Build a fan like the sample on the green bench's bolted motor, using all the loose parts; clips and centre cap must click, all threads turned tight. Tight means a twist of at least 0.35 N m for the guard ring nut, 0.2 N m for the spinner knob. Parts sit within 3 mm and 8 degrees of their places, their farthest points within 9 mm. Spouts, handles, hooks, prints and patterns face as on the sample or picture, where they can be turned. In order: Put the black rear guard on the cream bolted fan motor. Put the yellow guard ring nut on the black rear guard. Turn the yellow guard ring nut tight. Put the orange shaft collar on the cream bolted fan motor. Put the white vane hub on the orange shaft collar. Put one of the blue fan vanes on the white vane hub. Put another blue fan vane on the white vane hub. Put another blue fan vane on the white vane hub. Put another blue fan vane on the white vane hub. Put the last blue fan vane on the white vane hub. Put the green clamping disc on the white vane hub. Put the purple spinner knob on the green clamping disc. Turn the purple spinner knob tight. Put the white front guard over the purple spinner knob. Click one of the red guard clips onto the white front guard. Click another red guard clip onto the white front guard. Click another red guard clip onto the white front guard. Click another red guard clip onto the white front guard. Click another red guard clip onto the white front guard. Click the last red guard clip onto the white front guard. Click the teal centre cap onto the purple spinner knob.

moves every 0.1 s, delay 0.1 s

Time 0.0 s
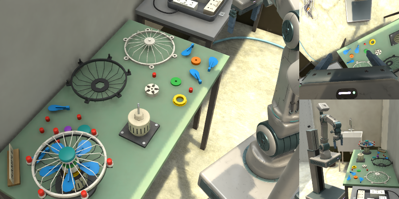C551 R581722517500600500420500440110e594653430

hold
R496502499500499500500
R491504498500498500500
R481508497500495500500
R472513495500493500500
R462518493500490500500
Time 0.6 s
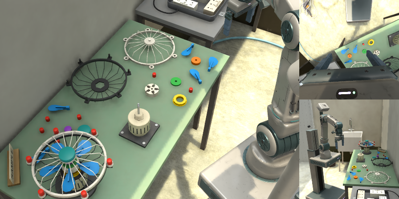C551 R576724516500600500423500436110e593653430

R455521491500489500500
R451522490500488500500
R450523491500488500460
R451523491500487500460
R451523491501487500460
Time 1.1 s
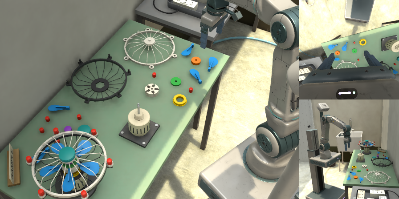C551 R551735512501600500438501422080e588654434

R451522490501488501460
R450522490500488501500
R450522491500488500500
R450523491500487500500
R451523490500487500500
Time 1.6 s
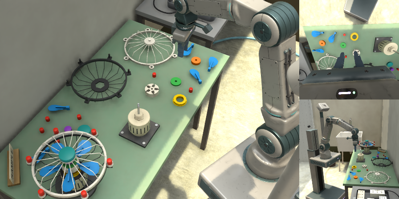C551 R525747507501600501457501410030e578658441

R451522490500488501500
R450522491500488501500
R450522491500488500500
R451523491501488500500
R451523490501487501500
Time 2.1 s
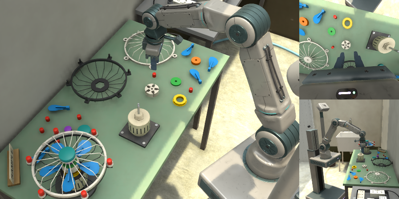C551 R499759502501600501479501402030e563666449

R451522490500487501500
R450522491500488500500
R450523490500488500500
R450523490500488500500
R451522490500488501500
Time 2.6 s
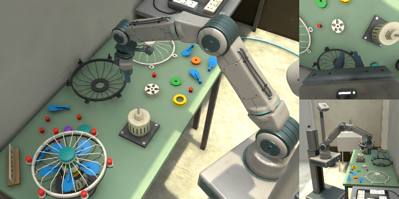C551 R472771497500600501502501400030e546679455

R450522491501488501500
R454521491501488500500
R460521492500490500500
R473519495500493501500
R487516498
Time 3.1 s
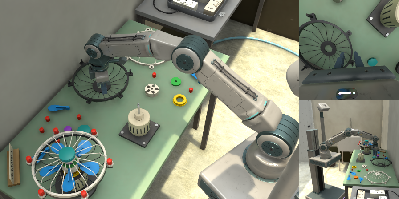C551 R449783492500600501522501402030e528700457

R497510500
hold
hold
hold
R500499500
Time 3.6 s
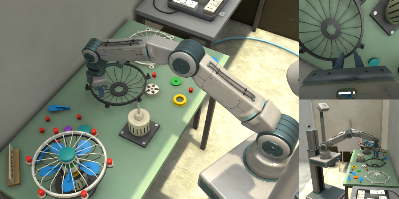C551 R447787492499600501523501403030e525704457

R500495500
R503491499
R514491496
R526496492
R533502491
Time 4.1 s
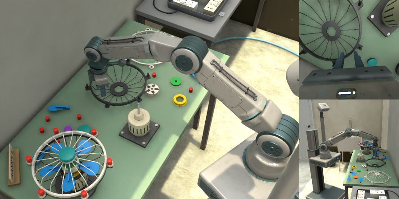C551 R451784491499600501523501403030e527700457

R532507491500499500500
R524508493
R515506496
R507503498
hold
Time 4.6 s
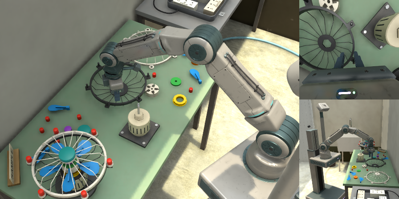C551 R463787487499600501524502403030e536688455

hold
hold
R503503499
R507507497
R512511495
R515514494499500500500
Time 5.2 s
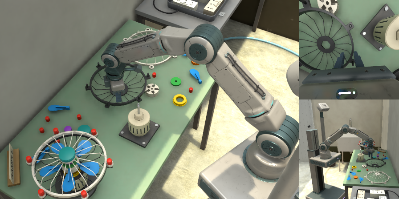C551 R465788486499600501524501403030e537688455

R512515495
R507514498
R503512499
R501510500
hold
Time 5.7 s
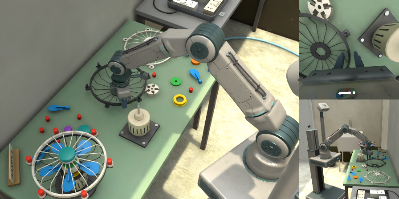C551 R469795484499600500524501403030e538687456

hold
hold
R500500500500500500470
hold
hold
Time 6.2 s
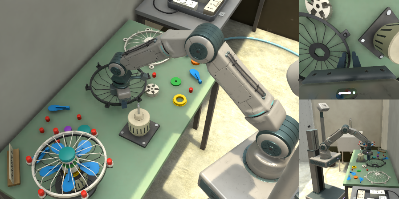C551 R470797484499600500524501403018e537688456

hold
R500497500
R500492500
R502482498
R505470495500498500500
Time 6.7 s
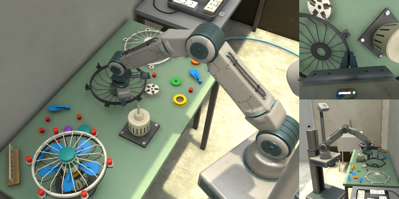C551 R470794484499600501524501403005e537687456

R510460491501495500500
R517455484501491500500
R522455479501488501500
R525455477501487501500
R525456477501487500500
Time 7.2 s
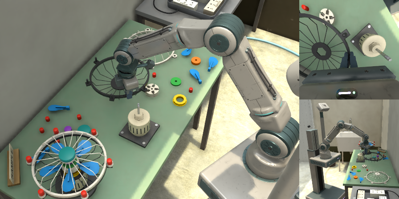C551 R477773477498600501538502407005e549674449

R524456477501486500500
R526459475501485500500
R530464472501484500500
R532472469501483500500
R533481468501482501500
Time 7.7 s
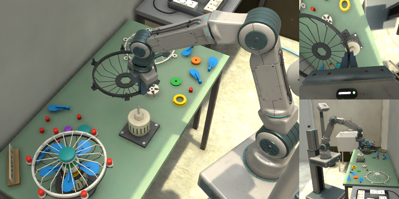C551 R491752463497600502561504421005e568660436

R534489468501481501500
R535495468501481500500
R531504470501483500500
R526516475502486500500
R517527484501491500500
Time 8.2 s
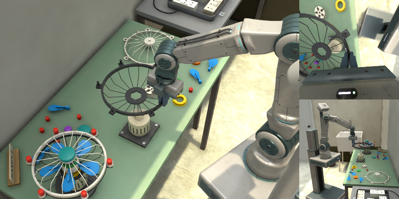C551 R509750447496600503584505445005e585653420

R507533493
R501531499500499501500
R500523500
R500512500
R500504501
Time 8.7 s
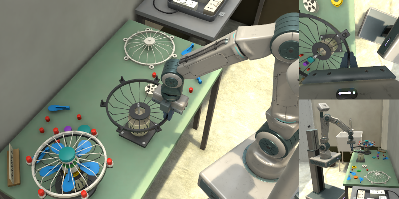C551 R512764443495600503587506451005e583653422

hold
hold
hold
R498503500501500501500
R498507500501500502500
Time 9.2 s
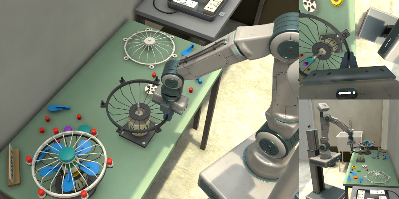C551 R512765444495600503587506451005e583653422

R498510499
R499510500500500502500
R499510500
R500510500
R500510500
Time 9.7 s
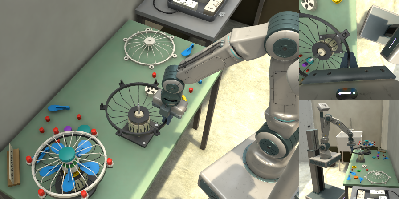C551 R511770443493600504587508451005e580654424

R500508500
R500504500
hold
R500501500
hold
R500501500500500499517
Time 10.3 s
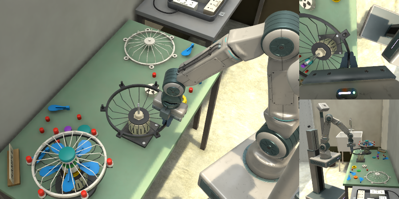C551 R511773443492600504586509451005e579654426

hold
hold
hold
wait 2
R500495500
R500487501
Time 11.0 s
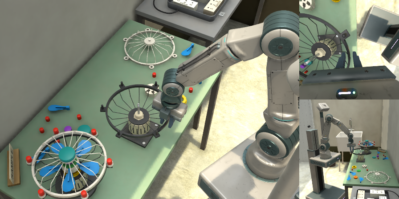C551 R511773443493600504587508451022e578655426

R502476505500498500500
R504469510500496499540
R508471524500491499540
R512478537500485498540
R514489545500482497512
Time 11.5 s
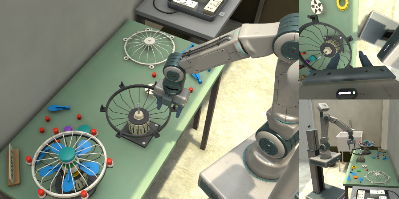C551 R513760451493600504591508459071e585653421

R515498546500481497500
R515506545500481498500
R514511545500482498500
R514519544500482498500
R513528541500483498500
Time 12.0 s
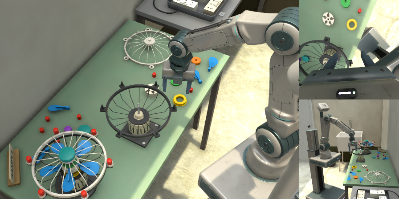C551 R521762474497600502600503492073e584654429

R511537535500486499500
R509543529500488499500
R508547525500490499500
R507547522500491499500
R506544519500493500500
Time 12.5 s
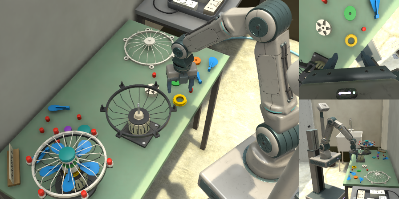C551 R526783491499600500599501515073e576661449

R504538514501494500500
R503527508
R501517502
R500508500500500500500
R500502500
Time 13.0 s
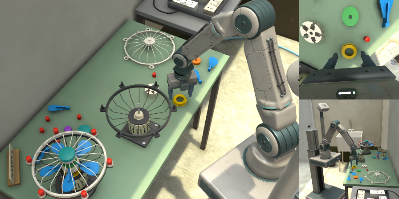C551 R528799496499600501598500522073e571670462

hold
hold
R500502500500501500500
R500504500500503500500
R500508500500503500500
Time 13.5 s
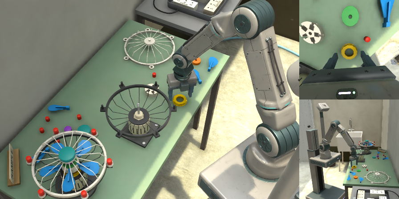C551 R528799496500600500598500521073e570670462

R500511499500503500500
R500511499
R500508500500501500500
R500504500
R500502500
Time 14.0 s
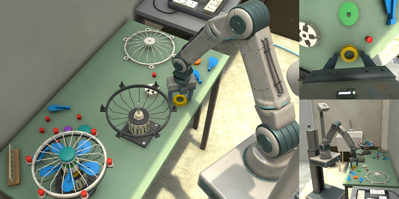C551 R528804496500600500598500518073e568672464

hold
R500500500500500500494
hold
R500500500500500500494
hold
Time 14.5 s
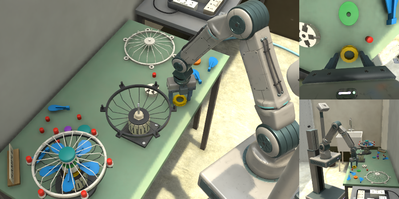C551 R528804496499600500598500518061e567673464

R500500500500500500494
hold
R500500500500500500494
hold
R500499500
R500494500
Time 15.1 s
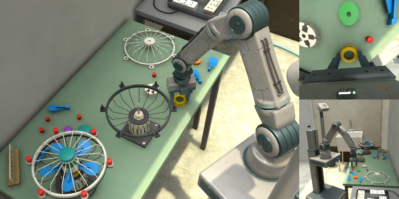C551 R528804496500600500598500518055e567673464

R500487500
R498476497500499500500
R494466495500497500500
R490457491500494500500
R488451489500493500500e513481471
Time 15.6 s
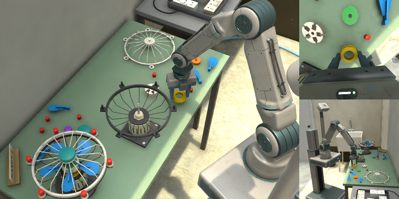C551 R527797495499600500598500519054e571668459

R488449488500493500500e512482470
R486449488500492500500
R484452485499491500500
R480456482499489500500
R474465476500486500500
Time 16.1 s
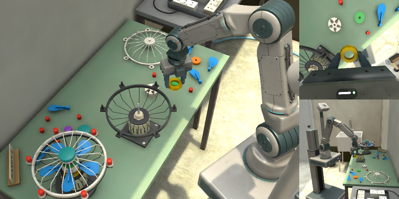C551 R520769488499600501594500533054e578659445

R469475473500483500500
R467486471500481500500
R467493471500481500500
R467496470500482500500
R467497470500482500500
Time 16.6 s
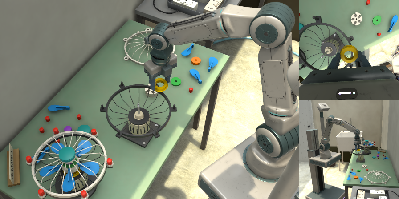C551 R504757474499600501580500560054e575658440

R467499470500481500500
R469503472500482500500
R476514478499487500500
R484526485499491500500
R492534493
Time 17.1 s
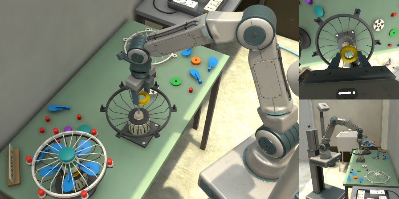C551 R488758460500600501558500582054e566662443

R497535498500498501500
R500527500
R501517501
R501507500
hold
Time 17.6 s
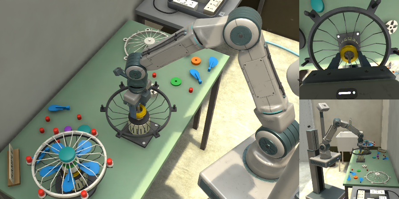C551 R486773458499600500554501584054e560667447

R500500500
hold
hold
R501502501
R501504501
R501506500
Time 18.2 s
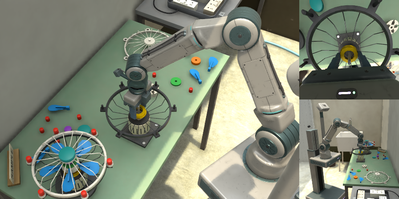C551 R486774458499600500554501584054e559667448

R500507500
R500506500
R500505500500503500500
R501504500500516500504
R501504500500530500500
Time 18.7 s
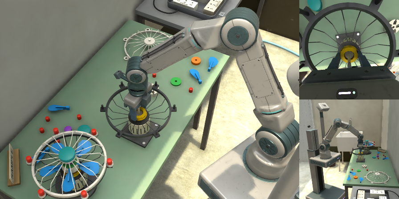C551 R486777458499600500554500584054e558668448

R501504500500543500500
R501504499500550500500
R500504499499554500500e493498484
R500504499499554500500
R500504499500554500500
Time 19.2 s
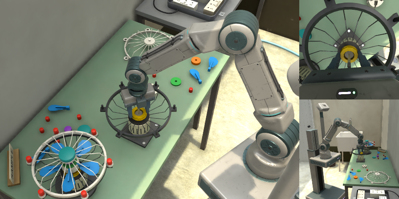C551 R486777458499600500597501523054e556667442

R500504499500554500500
R500504499499555500500
R500504499500555501500
R499504499500554501500
R499504499500554500500
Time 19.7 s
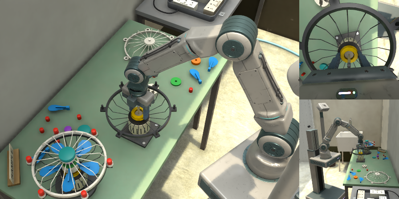C551 R486777458499600500574501433054e554666436

R499504499500555500500
R499504500499555501500
R499504500499554501500
R499504500500554500500e492502485
R498504500499554500500e491503485
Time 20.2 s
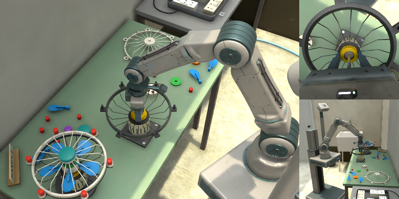C551 R486777458499600500486500401054e551666430

R498504500499555500500
R498504500499555500500
R499504500499554501500
R499505501500554501500
R499505501499555501500
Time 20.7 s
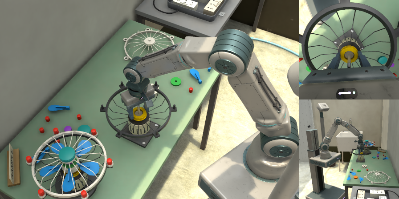C551 R486777458500600500410500456054e548667422

R499505501499555501500
R499505501500554501500
R499505501500554501500
R500505501500555500500e491506483
R500505501500555500500e490507482
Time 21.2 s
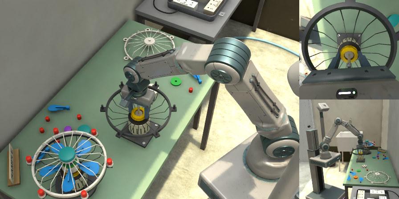C551 R486777458500600500413500550054e545668416

R500505501500554500500e490507483
R500505501500554500500
R500505501500555500500
R501505501499555500500
R501505500499553500500
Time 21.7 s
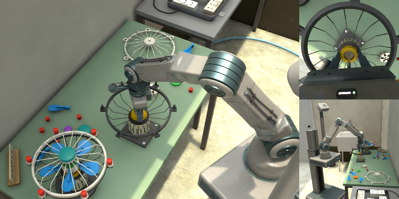C551 R486777458499600500493500600054e541671407

R501505500499548500500
R501505500499540500500
R501505500499524500500
hold
hold
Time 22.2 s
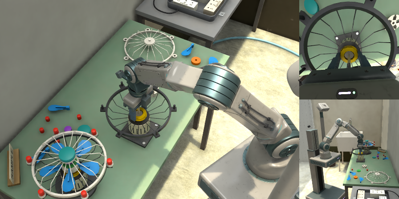C551 R486778458499600501563500578054e537675401

hold
R501505500499500500514
hold
hold
hold
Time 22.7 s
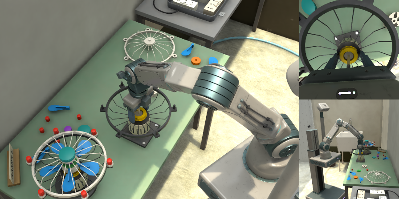C551 R486779458500600500564500577068e537675401

R499499500500492500500
R499499500500477500500
R499499500500462500500
R500500500500451501500
R500500500500446501500
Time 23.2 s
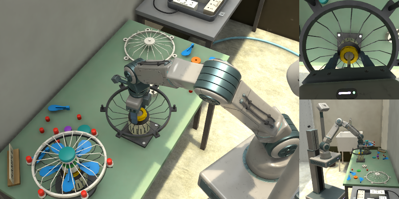C551 R486779458500600500538500593068e538674404

R501499500501444500500
R500499500501444500500
R500500500500444500500e507495514
R500500501500444500500
R500499500500444500500
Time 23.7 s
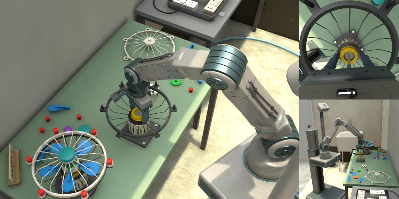C551 R486779458499600500442500581068e543669413

R500499500500444500500
R500500500501444500500
R500500500501444500500
R501499500500444500500
R501499500500444500500
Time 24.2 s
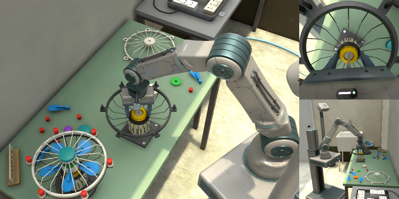C551 R486778458500600501400500492068e547667420

R500500500500444500500
R500500500500444500500
R500499501500444500500
R500499500500444500500
R500500500500444500500e503499509
